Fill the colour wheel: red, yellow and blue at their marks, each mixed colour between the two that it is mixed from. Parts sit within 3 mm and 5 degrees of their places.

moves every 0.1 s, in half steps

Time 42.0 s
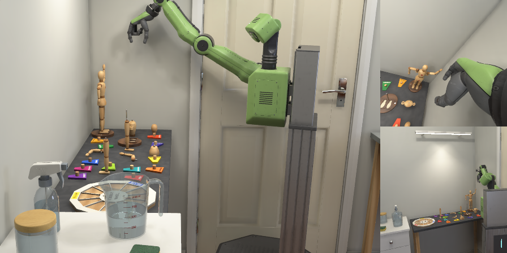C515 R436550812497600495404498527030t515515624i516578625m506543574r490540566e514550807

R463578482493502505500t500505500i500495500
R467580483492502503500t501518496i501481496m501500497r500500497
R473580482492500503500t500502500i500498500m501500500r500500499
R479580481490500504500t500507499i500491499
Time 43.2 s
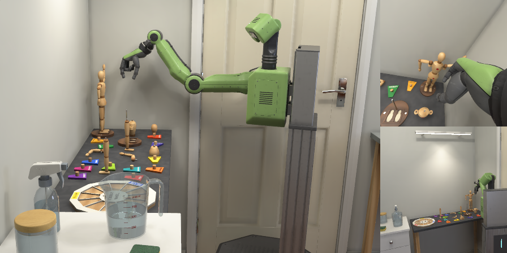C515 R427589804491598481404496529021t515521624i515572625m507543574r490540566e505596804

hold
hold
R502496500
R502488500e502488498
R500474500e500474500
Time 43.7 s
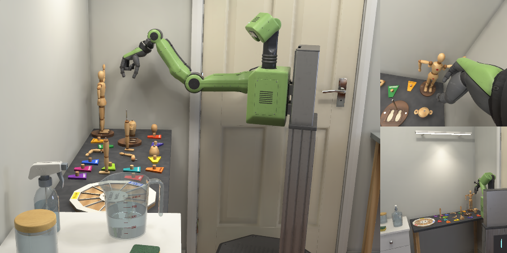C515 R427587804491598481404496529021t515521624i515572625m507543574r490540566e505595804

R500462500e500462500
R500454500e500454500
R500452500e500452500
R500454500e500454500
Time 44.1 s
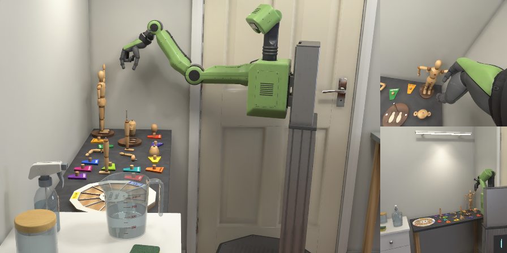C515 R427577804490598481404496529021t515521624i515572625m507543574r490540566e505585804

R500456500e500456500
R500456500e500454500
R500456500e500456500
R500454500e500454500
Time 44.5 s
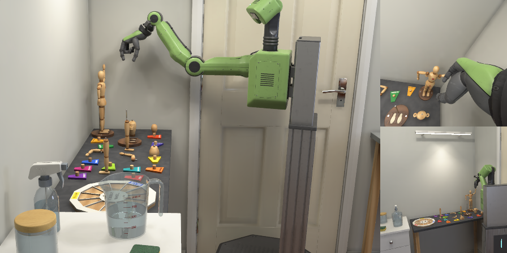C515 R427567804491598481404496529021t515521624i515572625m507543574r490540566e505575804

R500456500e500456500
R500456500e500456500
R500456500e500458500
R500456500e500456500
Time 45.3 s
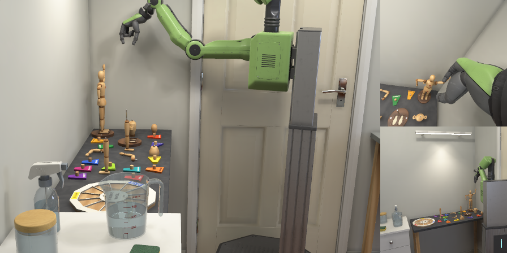C515 R427548804491598481404496529021t515521624i515572625m507543574r490540566e505556804

R500484500e502484498
hold
hold
hold
hold
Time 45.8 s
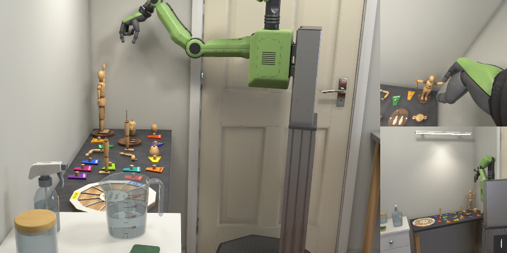C515 R427547804491598481404496529021t515521624i515572625m507543574r490540566e505554804

hold
B500500503
B500500513
B500500528
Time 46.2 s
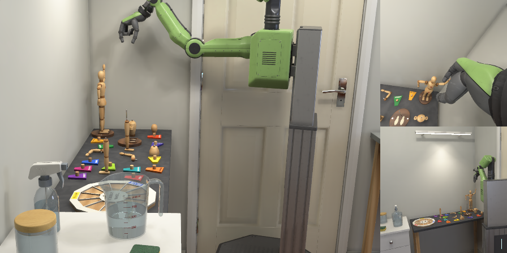C515 R426547800491598481404496527021t515521624i515572625m507543574r490540566e504554802

R499500494 B500500543
B500500555
R497500496 B500500563
R498500498500500500500 B500500569
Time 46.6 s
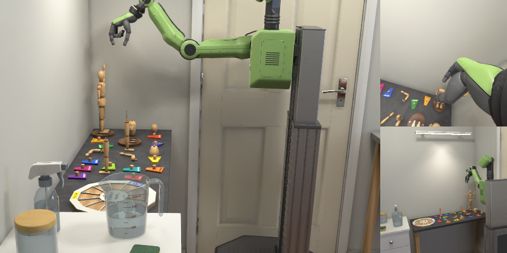C515 R420547769495598480401496510021t515521624i515572625m507543574r490540566e497554787

R500498500 B500500571
B500500570
B500500564
B500500556
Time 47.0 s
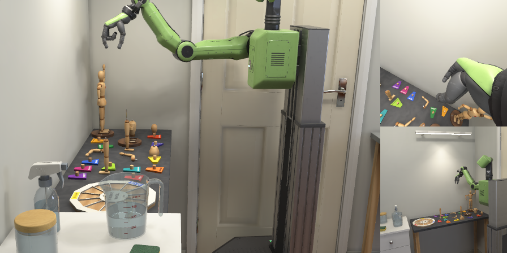C515 R420547732499598479401496489021t515521624i515572625m507543574r490540566e492554766

B500500546
B500500532
R501500504 B500500517
R501500506
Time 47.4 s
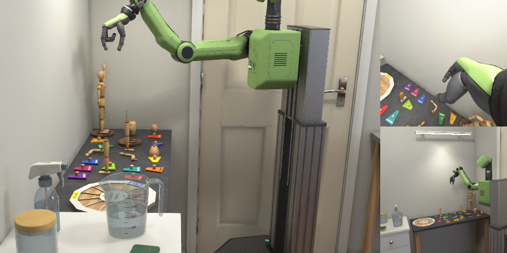C515 R422547718500598479402496481021t515521624i515572625m507543574r490540566e491554755

hold
hold
hold
hold
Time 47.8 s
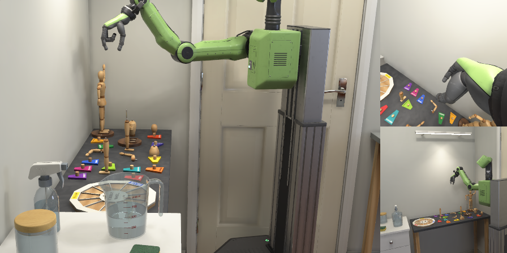C515 R422547719500598479402496481021t515521624i515572625m507543574r490540566e491554755

hold
hold
R501510506498502500500
R504524512494506499500
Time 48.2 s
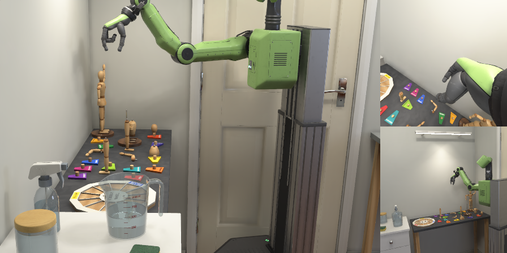C515 R422549720500597478402496482021t515521624i515572625m507543574r490540566e491555755

R507540519491510497500
R508552525490512498500
R511560529488514498500
R513564530486516498500
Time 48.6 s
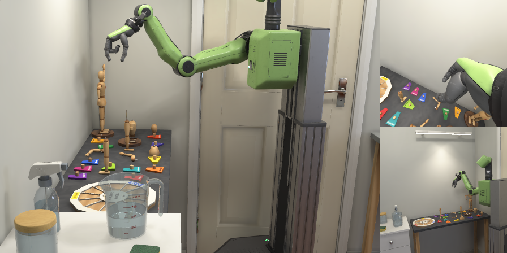C515 R424560725499595470400496493021t515521624i515572625m507543574r490540566e493569758

R515568532488518500500
R517570534488516500500
R522570535488518500500
R522572535490518500500
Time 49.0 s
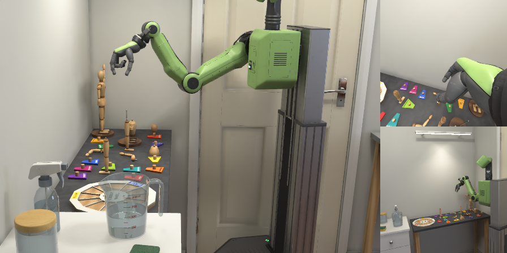C515 R428575732494592461400496507021t515521624i515572625m507543574r490540566e499588762

R524572535490516500500
R526570534490516500500
R528570536492516499500
R530570538492516499500
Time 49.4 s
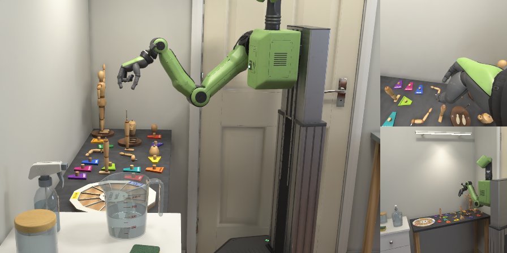C515 R434591740488589455402497519021t515521624i515572625m507543574r490540566e508604768

R530570536492516501500
R530568536492514503500
R532566536494514503500
R534566535494514501500
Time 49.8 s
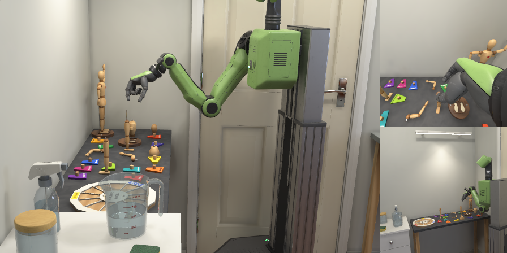C515 R441606747481586452405496530021t515521624i515572625m507543574r490540566e522617775

R536566535494514503500
R535566533494512503500
R537566533494512503500
R537564533494510503500
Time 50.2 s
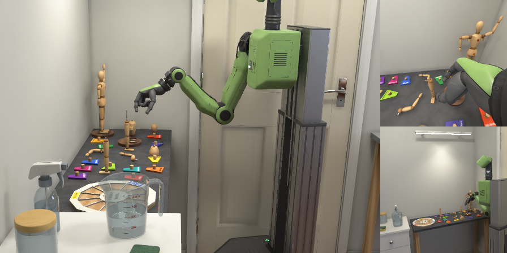C515 R449620755475583450408496540021t515521624i515572625m507543574r490540566e538627783

R537564533497510505500
R539564532495510505500
R541564532494508503500
R541564530494508503500
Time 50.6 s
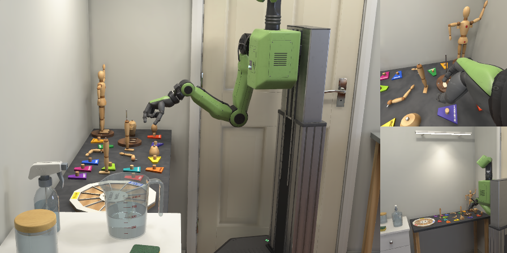C515 R457634762469580449411495546021t515521624i515572625m507543574r490540566e555632792

R539566528494506503500
R535562527496506503500
R525552520496504503500
R514540512
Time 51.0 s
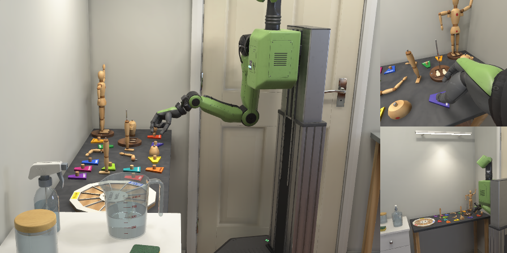C515 R464646767465578448413494549021t515521624i515572625m507543574r490540566e569632800

R507522503
R502506500500500500500
hold
hold
R495512497t500506500i500495500
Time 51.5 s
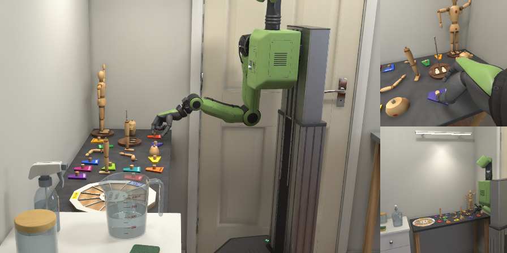C515 R464648767465578448413494549021t515521624i515572625m507543574r490540566e571632801

R493524491500500498500
R492528485498500498500i500495500
R492528485498500498500t500505500i500495500
R492522489t500504500i500495500
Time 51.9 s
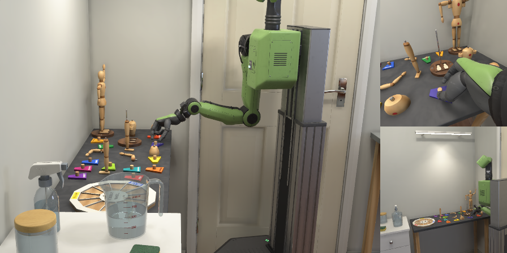C515 R463654764467577446413496549012t515528624i515566626m507543574r490540566e571633798

R495516493t500504500i500495500
R497508496500500500500t500504500i500494500
Rt500504500i500494500
Rt500505500i501494500
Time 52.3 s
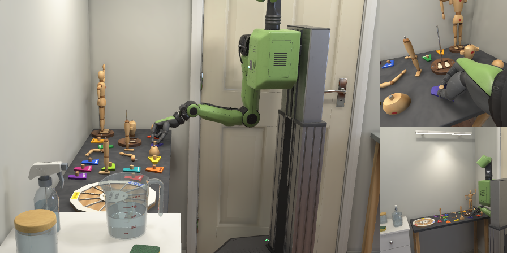C515 R462656763467577446413497549004t515533625i515560626m507543574r490540566e570633797

Rt500501500i500497500
Rt500505498i501494498m500500499r500500499
Rt501510497i502490496m500500497r500500497
R500498500t501514495i502487495
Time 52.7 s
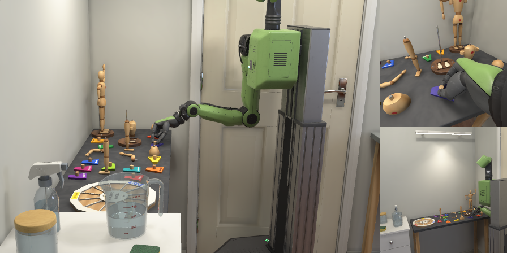C515 R462656763467577446413497549002t515533624i516558626m507543573r490540565e570633797

R500478502502500500500m500500497r500500497
R495454507502502498500t502514496m500500497r500500497
R483436523505506493500m500500497
R474430540509510491500m500500497r500500497
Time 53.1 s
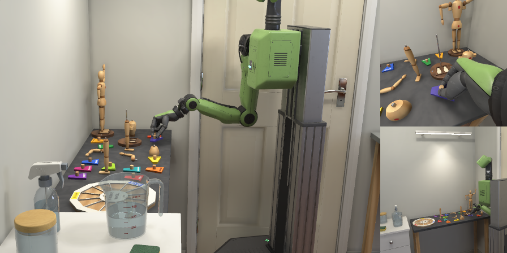C515 R460647766468579448414498550002t515534624i516557625m507544569r490540561e566632799

R466434556510514486500
R465444560512518486500m500500497r500501497
R472460553510516488500
R482474539507512491500m500500497r500501498
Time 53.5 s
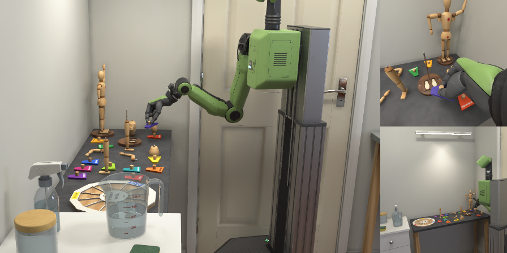C515 R454636778470586458420501560002t515534624i516557625m507544566r490541558e550629806

R491486522503508495500
Rm500501498r500501498
hold
hold
B500500501
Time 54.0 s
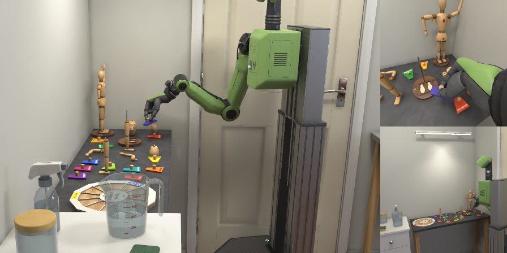C515 R452634781471587460422502563002t515534624i516557625m507545564r490542556e547628807

B500500505
B500500512
B500500519
B500500525
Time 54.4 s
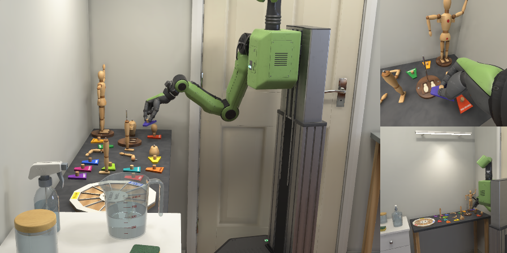C515 R452634776472587459420502560002t515534624i516557625m507545564r490542556e546628806

R500500498 B500500531
B500500536
R500500498 B500500541
B500500547
